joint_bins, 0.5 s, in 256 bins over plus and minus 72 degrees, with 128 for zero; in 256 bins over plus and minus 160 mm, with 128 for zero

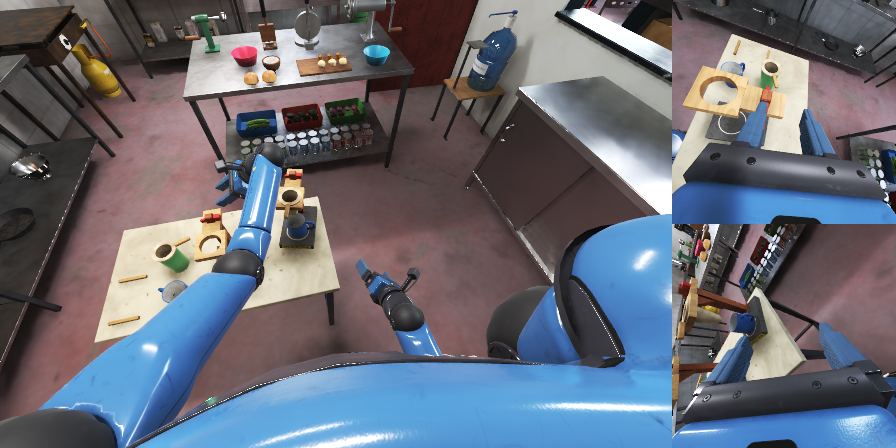R joints -3 -39 123 -1 -29 -135, 376 -200 190, 82 4 -58, -37 -73 -57, 94. L joints -18 42 59 -54 -105 -82, 663 212 338, 10 79 -61, 99 -1 15, 47. Torso joints 830. Base. Camera 97 -18 943, 53 -12 -84, -22 -97 0

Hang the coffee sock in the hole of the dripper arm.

131 127 128 133 129 122 255 127 127 130 127 127 128 127 128 169 178 128
